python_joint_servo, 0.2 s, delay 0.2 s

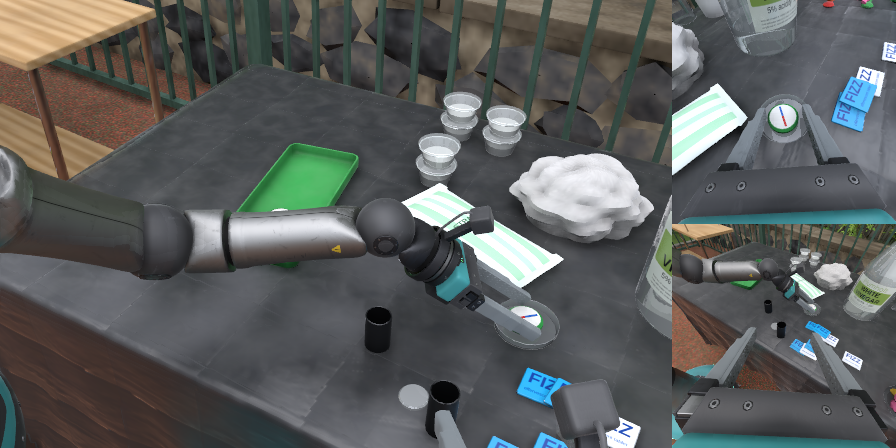R joints 42 34 -18 102 -86 84 -36, 444 -56 224, 15 85 -50, 98 -19 -3, 80. L joints 32 31 -25 78 -142 44 1, 622 229 26, 79 -19 -59, -23 -97 1, 53. Torso joints 124. Camera 260 -326 647, 16 77 -61, 98 -20 0
right.servo_j([0.734, 0.592, -0.307, 1.786, -1.506, 1.468, -0.625])
right.gripper.move(0.080)
left.servo_j([0.560, 0.547, -0.430, 1.362, -2.476, 0.773, 0.023])
left.gripper.move(0.053)
torso.move(0.124)

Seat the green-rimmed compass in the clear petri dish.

right.servo_j([0.734, 0.592, -0.307, 1.787, -1.506, 1.468, -0.624])
left.servo_j([0.565, 0.606, -0.398, 1.522, -2.473, 0.906, 0.096])
